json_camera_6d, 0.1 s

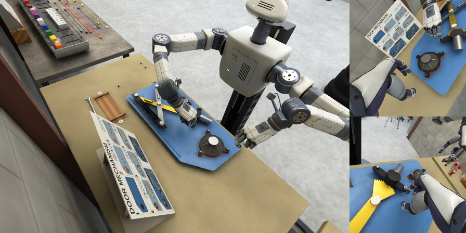R 62 28 967, -6 63 77, 94 29 -17, 13, tips 15 26 124, 15 65 125, 6 43 74, -10 40 66, -21 39 59. L 294 107 796, -6 63 77, 97 -14 19, 47, tips 15 -16 124, 24 -78 125, 6 -78 125, -10 -41 66, -21 -39 60. Base. Camera 826, 6 -63 -77
{"right": {"position": [0.062, 0.028, 0.967], "rotation": [0.333, -0.718, 0.611, 0.941, 0.294, -0.167], "gripper": 0.013, "thumb": [0.015, 0.026, 0.124], "index": [0.015, 0.065, 0.125], "middle": [0.006, 0.043, 0.074], "ring": [-0.010, 0.040, 0.066], "little": [-0.021, 0.039, 0.059]}, "left": {"position": [0.294, 0.107, 0.796], "rotation": [-0.234, -0.763, 0.602, 0.970, -0.144, 0.194], "gripper": 0.047, "thumb": [0.015, -0.016, 0.124], "index": [0.024, -0.078, 0.125], "middle": [0.006, -0.078, 0.125], "ring": [-0.010, -0.041, 0.066], "little": [-0.021, -0.039, 0.060]}, "base": [0.000, 0.000, 0.000]}

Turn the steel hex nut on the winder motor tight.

{"right": {"position": [0.067, 0.023, 0.971], "rotation": [0.335, -0.716, 0.612, 0.940, 0.298, -0.166], "gripper": 0.013, "thumb": [0.015, 0.026, 0.124], "index": [0.015, 0.066, 0.125], "middle": [0.006, 0.044, 0.073], "ring": [-0.010, 0.040, 0.066], "little": [-0.021, 0.039, 0.059]}, "left": {"position": [0.294, 0.107, 0.796], "rotation": [-0.234, -0.763, 0.602, 0.970, -0.143, 0.195], "gripper": 0.046, "thumb": [0.015, -0.016, 0.124], "index": [0.024, -0.078, 0.125], "middle": [0.006, -0.078, 0.125], "ring": [-0.010, -0.041, 0.066], "little": [-0.021, -0.039, 0.060]}, "base": [0.000, 0.000, 0.001]}
